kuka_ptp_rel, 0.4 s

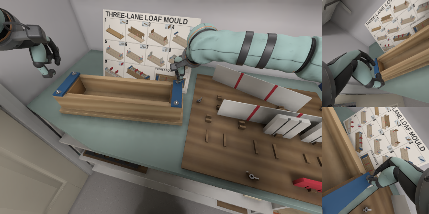R joints 99 50 -80 94 87 -73 78, 600 -67 123, 1 0 -100, 96 27 1, 3, tips 14 29 104, 13 51 106, 6 38 53. L joints 103 90 -65 126 113 -102 102, 467 261 253, 1 0 -100, -99 -17 -1, 16, tips 14 -19 90, 14 -59 91, 6 -36 62. Torso joints 210. Base. Head 0 40. Camera 163 1 468, 65 0 -76, 0 -100 0

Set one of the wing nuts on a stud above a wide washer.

R: PTP_REL {A1 0.47, A2 0.17, A3 0.18, A4 -0.02, A5 0.70, A6 -0.40, A7 -0.16}
R: GRIP(0.0)
L: PTP_REL {A1 0.02, A2 0.05, A3 0.02, A4 0.06, A5 0.03, A6 -0.01, A7 0.02}
L: GRIP(15.9)
